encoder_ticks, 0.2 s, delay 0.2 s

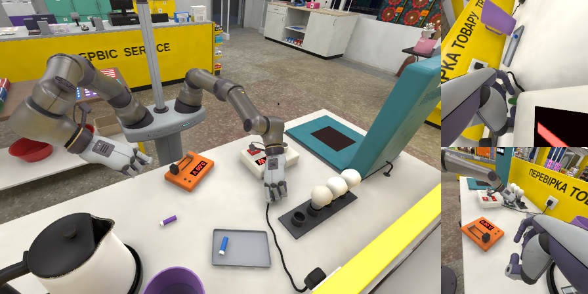R joints 7 42 44 20 82 -46, 587 -284 152, -23 25 -94, 74 68 0, 7, tips 17 31 113, 25 71 115, 5 36 98, -11 31 88. L joints -11 75 27 -4 33 -57, 825 109 -2, 43 19 -88, -59 80 -12, 7, tips 17 -30 113, 25 -72 113, 6 -36 97, -11 -30 86. Camera 1084 -318 600, -63 43 -64, 54 84 2
2129,2522,2543,2278,2982,1523,7,17,31,113,25,71,115,5,36,98,-11,31,88,1926,2897,2358,2001,2428,1401,7,17,-30,113,25,-72,113,6,-36,97,-11,-30,86

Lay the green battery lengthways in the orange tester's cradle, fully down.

2128,2523,2542,2278,2982,1524,6,17,31,112,25,71,115,5,36,98,-11,31,88,1929,2902,2361,2007,2418,1392,11,17,-28,114,25,-75,114,5,-37,99,-11,-31,89
